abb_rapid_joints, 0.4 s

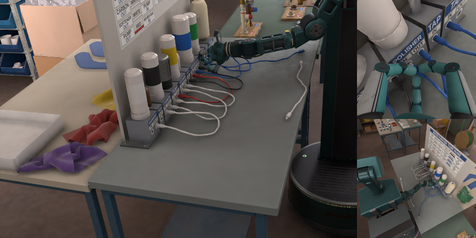R joints 69 24 61 94 27 60, 163 -609 39, -38 -67 -64, -29 74 -60, 9, tips 0 -9 135, 12 7 138, -13 8 138. Torso joints 702. Base. Camera 1940 -53 850, -80 -33 -50, -31 94 -12
MoveAbsJ [69.4,24.3,61.1,93.9,26.8,60.0], vmax, fine, tool0;
g_MoveTo 9.5;
Set_thumb [0.0,-9.3,134.5];
Set_index [12.4,7.1,138.0];
Set_middle [-13.4,7.7,138.1];
Set_torso [702.3];
Set_base [0.0,0.0,0.0];

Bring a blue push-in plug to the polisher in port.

MoveAbsJ [69.6,22.3,59.6,73.5,26.0,79.3], vmax, fine, tool0;
g_MoveTo 0.0;
Set_thumb [0.0,-10.4,135.6];
Set_index [7.9,4.1,135.0];
Set_middle [-7.9,4.7,135.1];
Set_base [-0.1,0.0,0.0];
